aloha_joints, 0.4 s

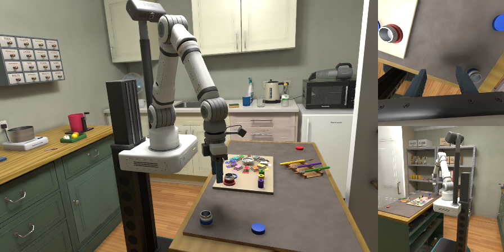R joints 41 23 120 1 37 -70, 394 -289 124, 0 1 -100, 47 -88 -1, 54. Torso joints 560. Base. Camera 586 -1019 486, -35 91 -24, 94 34 -7
[0.717, 0.407, 2.099, 0.014, 0.644, -1.214, 0.49, 0.560, 0.000, 0.000, 0.000]

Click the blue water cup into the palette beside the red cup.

[0.867, 0.539, 1.914, 0.009, 0.694, -1.537, 0.49, 0.560, 0.000, 0.000, 0.000]
